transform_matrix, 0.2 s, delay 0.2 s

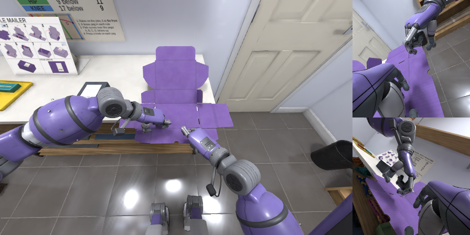R 353 -45 46, 47 30 -83, 64 53 55, 26, tips 16 19 106, 16 75 107, 6 44 75, -10 40 66. L 399 82 40, 0 1 -100, -29 96 1, 26, tips 16 -19 107, 16 -75 108, 6 -44 74, -10 -40 66. Base. Head 0 56. Camera 159 0 491, 56 0 -83, 0 -100 0
right matrix: -0.606 0.639 0.473 0.353 0.793 0.533 0.296 -0.045 -0.063 0.555 -0.830 0.046; gripper: 0.026; thumb: 0.016 0.019 0.106; index: 0.016 0.075 0.107; middle: 0.006 0.044 0.075; ring: -0.010 0.040 0.066
left matrix: -0.957 -0.290 0.001 0.399 -0.290 0.957 0.014 0.082 -0.004 0.013 -1.000 0.040; gripper: 0.026; thumb: 0.016 -0.019 0.107; index: 0.016 -0.075 0.108; middle: 0.006 -0.044 0.074; ring: -0.010 -0.040 0.066
base: 0.000 0.000 0.000
head: 0.001 0.978

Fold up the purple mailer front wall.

right matrix: -0.569 0.683 0.458 0.353 0.822 0.485 0.299 -0.042 -0.018 0.547 -0.837 0.026; thumb: 0.017 0.018 0.107; middle: 0.006 0.044 0.074
left matrix: -0.956 -0.294 0.000 0.427 -0.294 0.956 0.014 0.069 -0.004 0.013 -1.000 0.039
